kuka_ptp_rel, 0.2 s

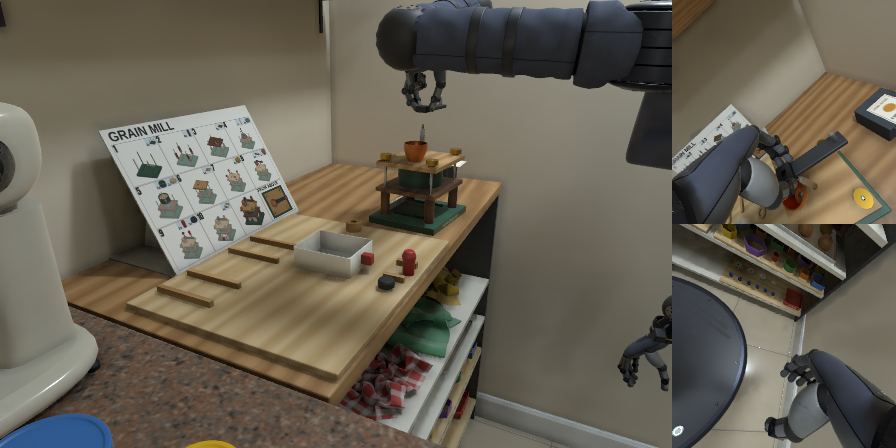R joints -24 12 -7 50 26 -10 -13, 96 -290 488, -37 0 -93, 93 0 -37, 60, tips 15 9 125, 21 84 126, 4 85 125, -12 85 122, -28 87 109. L joints 92 27 -81 104 56 -95 85, 570 64 1173, 3 -2 -100, -98 -20 -2, 20, tips 15 -29 124, 24 -64 126, 6 -64 125, -10 -43 56, -22 -42 51. Torso joints 799. Camera -155 956 1308, 71 -61 -35, -65 -76 -1

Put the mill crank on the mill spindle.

R: PTP_REL {A1 -0.03, A2 -0.06, A3 0.10, A4 0.06, A5 -0.12, A6 -0.05, A7 0.00}
R: GRIP(60.1)
L: PTP_REL {A1 -0.35, A2 0.47, A3 0.14, A4 0.26, A5 -0.13, A6 0.69, A7 -0.18}
L: GRIP(5.1)
